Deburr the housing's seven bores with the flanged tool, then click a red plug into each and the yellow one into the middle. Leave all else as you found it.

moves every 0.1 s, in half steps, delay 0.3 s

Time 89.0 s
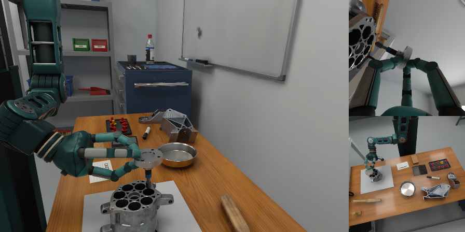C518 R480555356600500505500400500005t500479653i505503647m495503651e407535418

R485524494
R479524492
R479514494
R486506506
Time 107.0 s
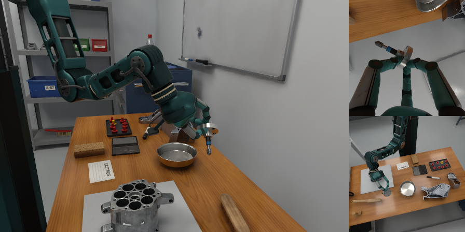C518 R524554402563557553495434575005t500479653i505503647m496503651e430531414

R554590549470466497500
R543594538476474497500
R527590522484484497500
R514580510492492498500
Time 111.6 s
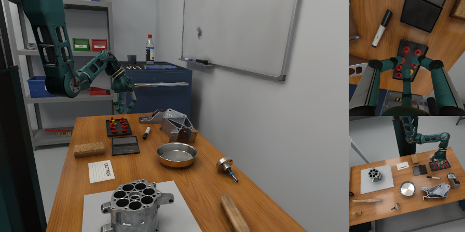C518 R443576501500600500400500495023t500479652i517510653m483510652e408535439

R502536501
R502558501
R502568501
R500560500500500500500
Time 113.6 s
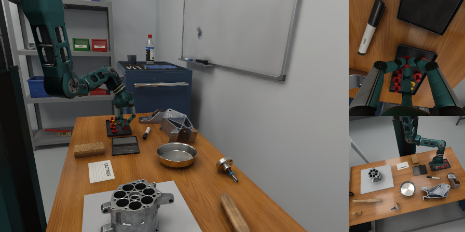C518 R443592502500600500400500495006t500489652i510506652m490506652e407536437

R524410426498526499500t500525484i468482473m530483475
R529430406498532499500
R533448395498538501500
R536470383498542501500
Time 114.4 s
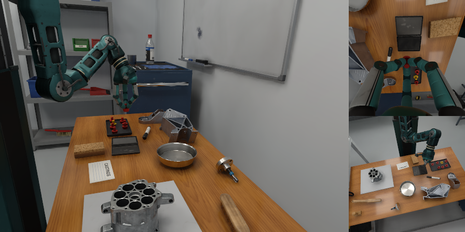C518 R453562471499600501405499531006t500489652i509505652m490506651e405536429

R539502372496544499500
R541500372498546499500
R541502372498546499500
R541502372496544499500
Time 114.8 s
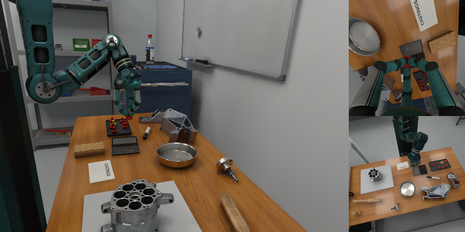C518 R461562445499600501419499559006t500489652i509505652m490506651e399536424

R541500372496544499500
R539500372496544499500
R539502372496544499500
R541502372496544499500
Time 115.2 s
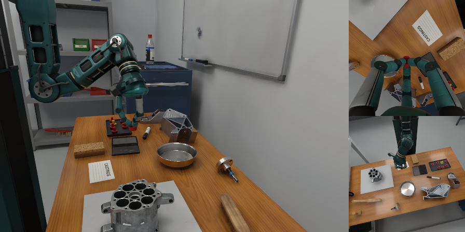C518 R469562419499600501442498581006t500489652i509505652m490506651e401536428

R542500371498546499500
R542500371498546501500
R539502372496544501500
R537508380496542499500
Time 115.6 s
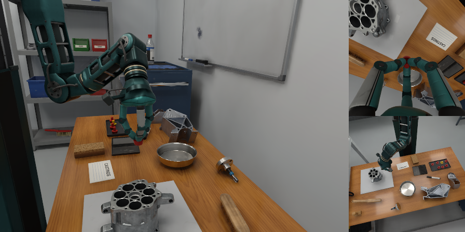C518 R477562393500600501470499595006t500489652i509505652m490506651e414536426

R533516393498538499500
R526528418498528499500
R516536444496518499500
R508534473496510499500
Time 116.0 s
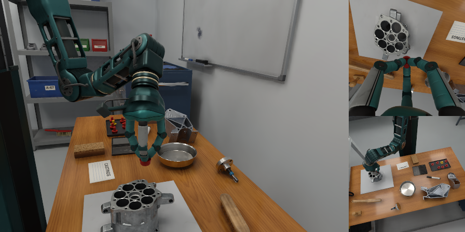C518 R485563368499600501500499600006t500489652i509505652m490506652e430531415

R503524490498504499500
R501514498t500522486i472483477m528484477
Rt500517490i477486484m522488484
Ri477486484m522488484
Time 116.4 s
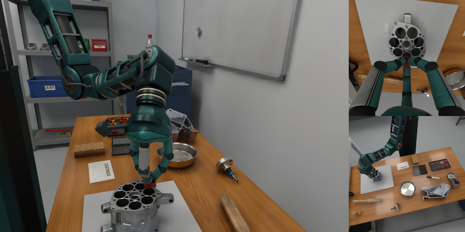C518 R488569358499600500512500599006t500489652i509505652m490506652e436528409

Ri477486484
R499500502m523487484
R497504503
R497508503
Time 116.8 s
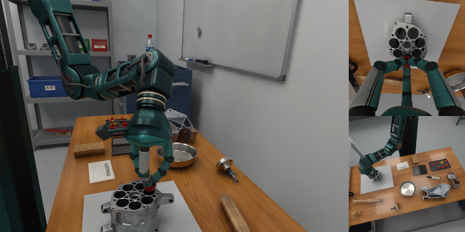C518 R488571357500600500512500599006t500489652i509505652m489506652e436528409

R498510501
R500510500
R500512500
R500512500
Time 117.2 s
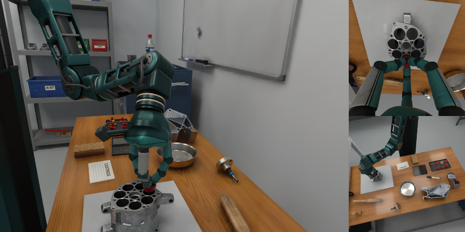C518 R488572358500600500512500599006t500489652i509505652m489506652e435528409

R500512500
R500512500
R500512500
R500510500
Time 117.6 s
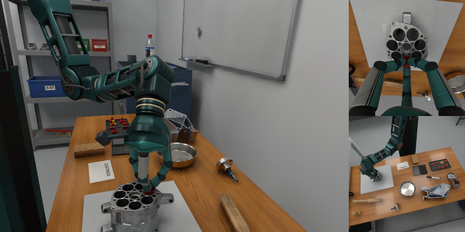C518 R488574358500600500512500599006t500489652i509505652m489506652e435528410

R500510500t500519489i476486482m524486482
Rt500521487i473484479m527485479
R500510500t500524485i471483475m530483475
Rt500525484i470482474m531483474
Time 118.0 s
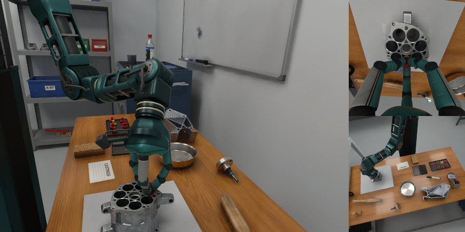C518 R487576358500600500512500599006t500488652i509505652m489506652e435529410

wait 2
R499504502
R499500502t500518490i477487484m523487484
R500498500t500505497i493496496m507496496
Rt500499500i501500500m499500500
Rt500499500
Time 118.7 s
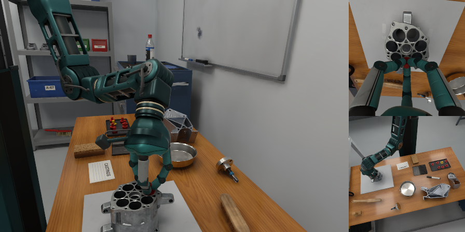C518 R487576358500600500512500599006t500489652i509505652m490506651e435529410

Rt500499500i501501500m499501500
Rt500499499
Ri501500499
Rm500500499
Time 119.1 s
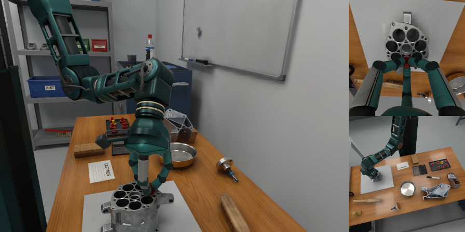C518 R487575358500600500512500599011t500486652i511506652m487507652e435529410

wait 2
R500498500
R500492500
R499484502
R500474508500498500500
R500464521500492500500t500496500i505503500m497502500
R499464548500482500500t500495501i505503501m496502501
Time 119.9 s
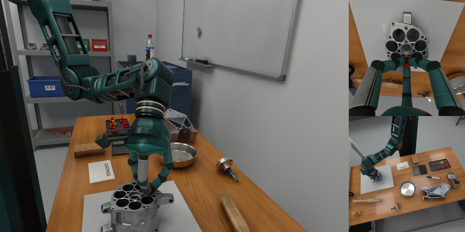C518 R487575358500600500512500599012t500485651i512507651m487508651e435529410

R497470574500472500500i505503501
R494484600500464500500
R491494616500456500500
R487500625502452501500t500499500
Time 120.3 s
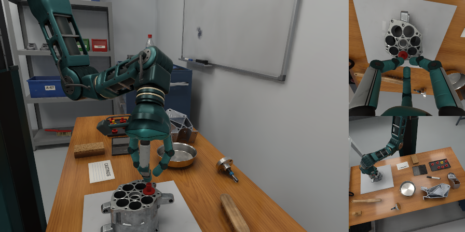C518 R487568362500600500506500600018t500482651i514508652m485509651e434529412

R482502626502452501500
R478502627502452501500
R474502624502454501500
R468502624502454501500
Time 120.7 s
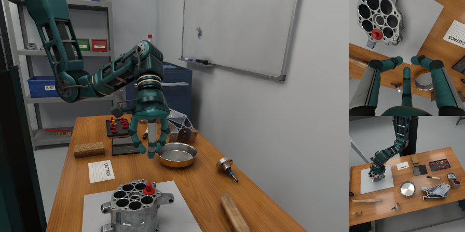C518 R486566385500600499476501597022t500480652i517510652m483510652e423534422

R464502623502452501500
R460502622502452501500
R457502621504452501500
R453502620504452501500
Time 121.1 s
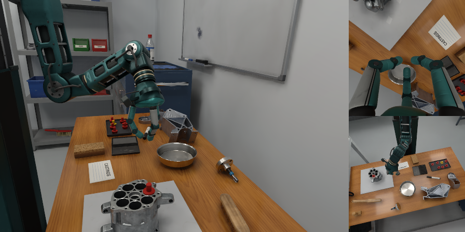C518 R480566412500600499445501583023t500480652i517510652m483510652e410536428

R451502619502452501500
R448500616502452501500
R442500614504450501500
R438502613503450503500
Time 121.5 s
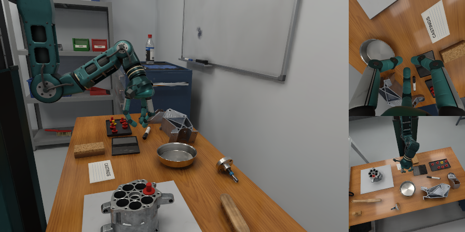C518 R471566437500600499419501559023t500480652i517510652m483510652e400536427

R436502613501450502500
R433504610501450502500
R429508607503448503500
R428518604503448503500
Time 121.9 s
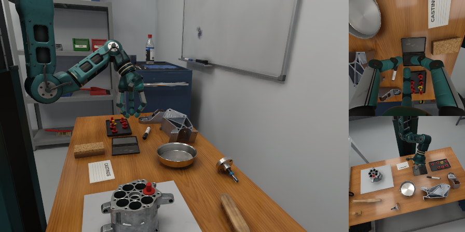C518 R459566460501600499404501527023t500480652i517510652m483510652e399536423

R430532596502450501500
R438552584502456501500
R447568568503464503500
R461576547503474503500
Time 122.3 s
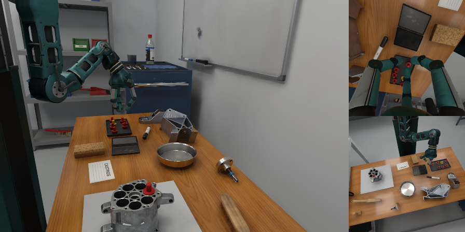C518 R444568482500600499400500490023t500480652i517510652m483510652e403536425

R477572529502484501500
R490556514502492501500
R496536505
R500518500
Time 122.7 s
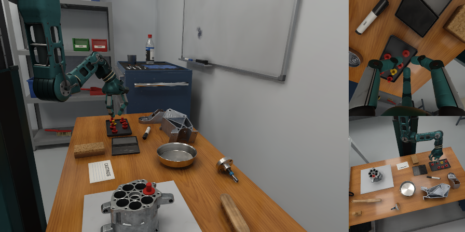C518 R433581496500600499407500464023t500480652i517510652m483510652e404536427

hold
hold
R502502501
R502514501
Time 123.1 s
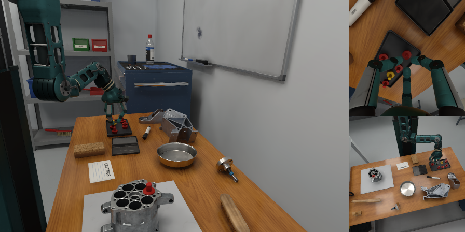C518 R432589498500600499408500461023t500480652i517510652m483510652e404536427

R502528501
R500534500
R500532500t500502500i498499500m502499500
R500524500t500504500i496498500m504498500
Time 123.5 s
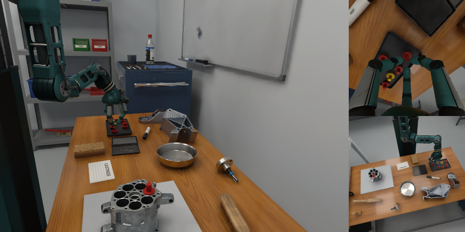C518 R432591498500600500408500461023t500480652i517510652m483510652e404536427

R501514498
R500506500t500504500i496498500m504498500
Rt500504500i496498500m504498500
Rt500504500i496498500m504498500
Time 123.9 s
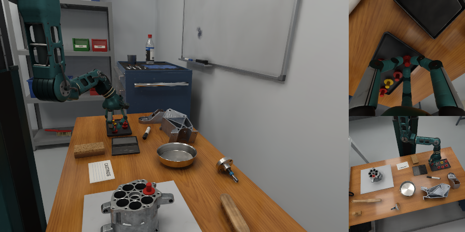C518 R432597498500600500408500461018t500482652i515509652m485509652e404536427

Rt500504500i496497500m504498500
R500494500t500501500i499499499m501500499
R500484500t500509495i487492492m513492492
R501460498t500519488i475486481m525486481
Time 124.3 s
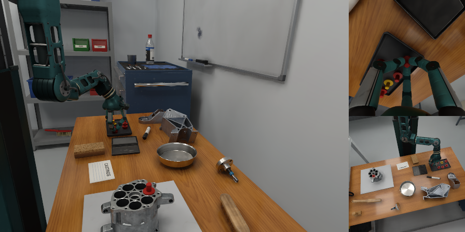C518 R432597498500600500408500461011t500486652i512507653m488507653e404536427

R503432497500502500500t500525483i468481472m532481473
R510408486500508500500i468482473
R522396473500516500500t500523485i469482474
R539400453500526500500m530483475
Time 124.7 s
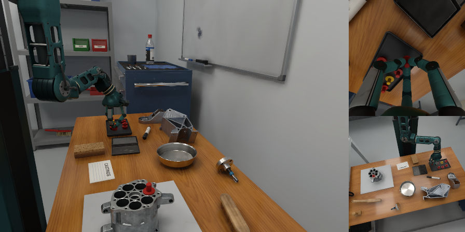C518 R432592498500600500408500461007t500489651i510506652m490506652e404536426

R550408435499534502500
R559430419498542501500
R567452407498548499500
R572476396498552499500
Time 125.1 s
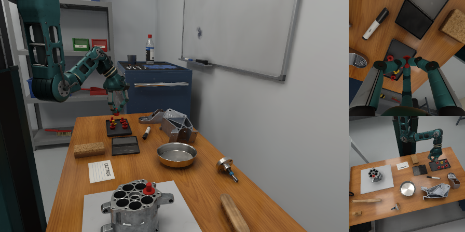C518 R438571491500600501403500474006t500489651i510506652m491505651e404536426

R572490388498554499500
R569498383496554499500
R566500380496554499500
R562500379498554499500
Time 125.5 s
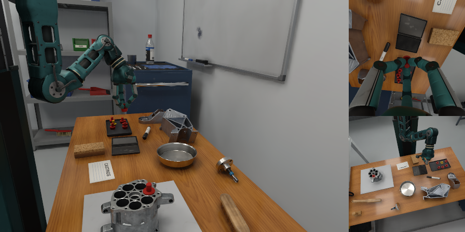C518 R452562471499600501400499508006t500489651i510506652m491505651e402536425

R559500377498554499500
R553502374496552499500
R550502371496552499500
R544502369496550499500
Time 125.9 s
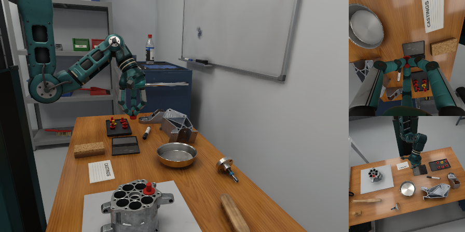C518 R465562447499600501411498545006t500489651i510506652m491505651e399536425

R540500368496550499500
R537500367496550499500
R531500365496552499500
R525500365496552499500
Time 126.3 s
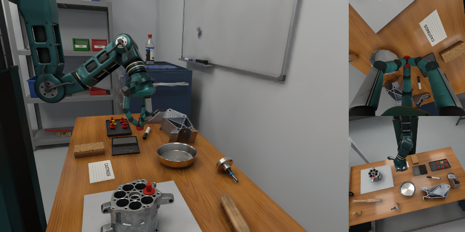C518 R474562420499600501433498574006t500489651i510506651m490505651e404536428

R521502364498552499500
R516504365498552499500
R511506368498550499500
R506512387496542499500
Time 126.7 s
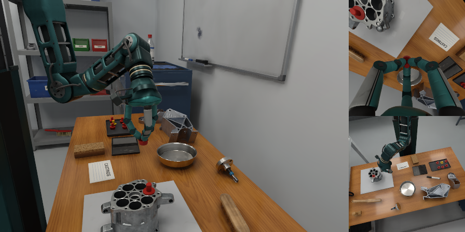C518 R480562393500600501464499593006t500489651i510506651m490506651e416535426

R503518411496534501500
R500522444498522501500
R500518471498512499500
R499510489
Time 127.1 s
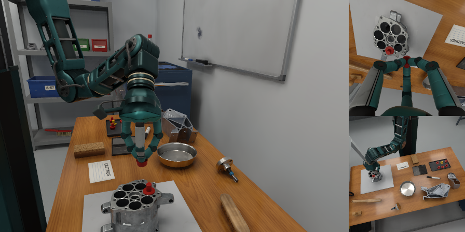C518 R482564368500600501495499600006t500489651i510506651m490506651e428532416

hold
hold
hold
R500502500
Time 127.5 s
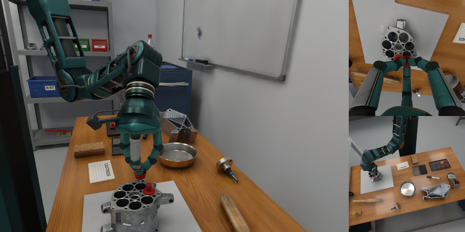C518 R482567362500600500504500600006t500489651i510506651m490506651e430531413

R502506501
R502510501
R500512500
R499512502
R500512500
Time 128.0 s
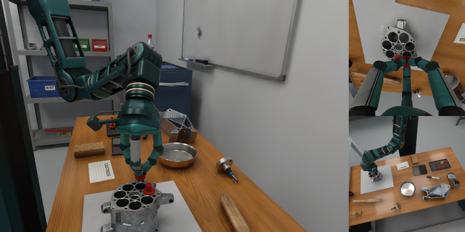C518 R482567362500600500503500600006t500489651i510506651m490506651e430531413

R500510500
R500510500
R500512500
R500512500
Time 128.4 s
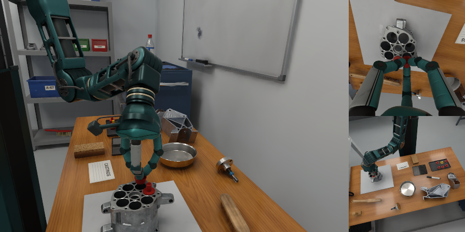C518 R482570362500600500503500600006t500489651i510506651m490506651e429531413

R500512500
R500512500
R500512500
R500510500
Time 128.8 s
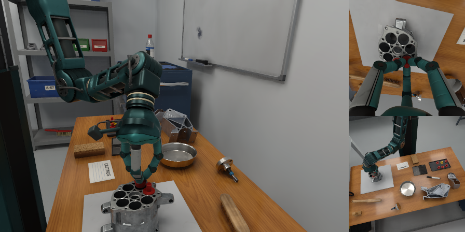C518 R482572362500600500503500600006t500489651i510506651m490506651e429531413

R500510500
R500512500
R500512500
R500512500
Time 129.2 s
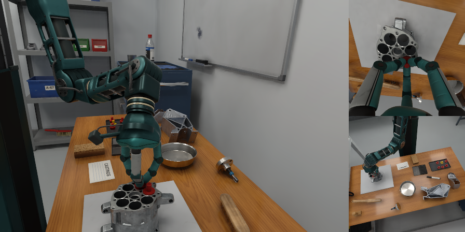C518 R482575362500600500503500600006t500489651i510506651m490506651e428532414

hold
R502500499
R500500500
hold
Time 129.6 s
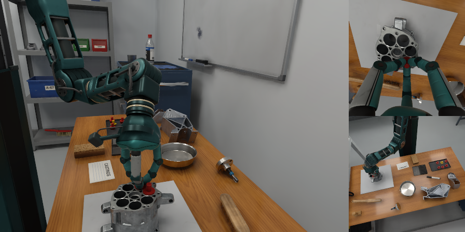C518 R482576362500600500503500600006t500489651i510506651m490506651e428532414

R500502500
hold
hold
Rt500517490i477487484m523488484
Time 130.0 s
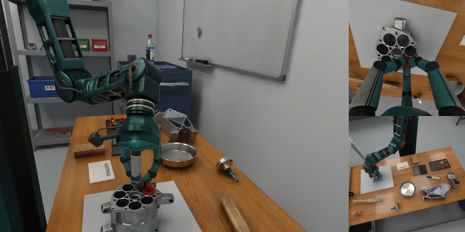C518 R482576362500600500503500600006t500489651i510506651m490506651e428532414

R500500500t500505497i493496496m507496496
Rt500499500i501500500m499500500
R500498500t500499500
R500494500t500499500i501500500m499500500
R501488502
R502474509499498502500
R503462520499492502500t500499499i501501499m499500499
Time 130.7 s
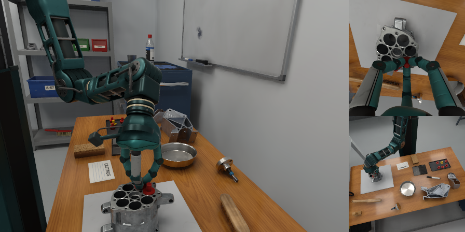C518 R482575362500600500503500600010t500487651i512507652m489507652e428532414

R503462547500482500500t500496500i505503500m496503500
R504470574500472500500m495503500
R501484602500462500500t500496501m495503501
R501494619500454500500t500498501
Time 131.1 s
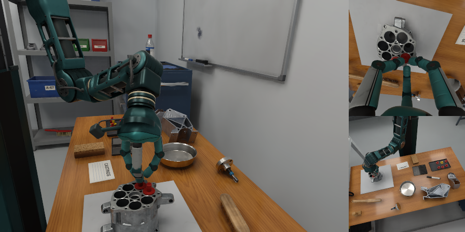C518 R483571364499600500501500600011t500486651i512507652m488507652e429531414

R498500629502450501500
R495502632502450501500i501501500
R491502631502452501500t500499500
R487502630502452501500
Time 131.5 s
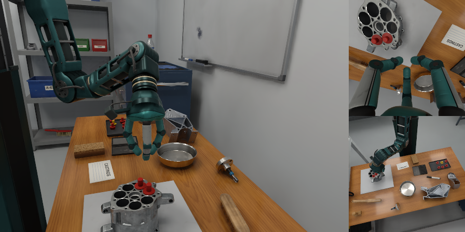C518 R483566384500600499476501597022t500481652i517510652m483510652e422534422

R483502630502452501500
R481502630504452501500
R477500629504452501500
R471500627504452501500
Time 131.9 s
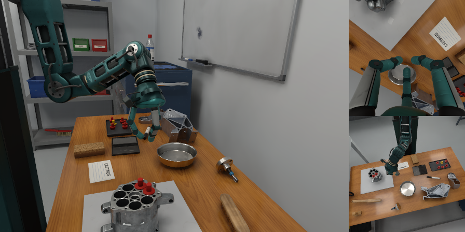C518 R481567411500600498443501582024t500480652i518510652m483510652e411536428

R467502628502452501500
R465502627502452501500
R461502626504452501500
R457502625504450501500
